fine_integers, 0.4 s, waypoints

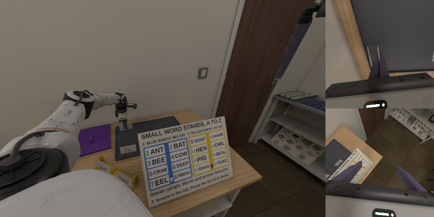R 561 35 521, 40 6 -91, 14 -99 0, 128. L 381 768 36, 8 18 -98, -43 -88 -20, 2. Base. Camera 129 68 588, 57 66 -50, 75 -66 0
56145,3516,52091,-30368,-2115,-6491,12800,38095,76760,3572,-28730,6584,-556,202,0,0,0

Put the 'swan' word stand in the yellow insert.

56162,3534,52087,-30370,-2114,-6488,12800,37399,76270,9396,-28739,6865,-522,1,-15,0,-1
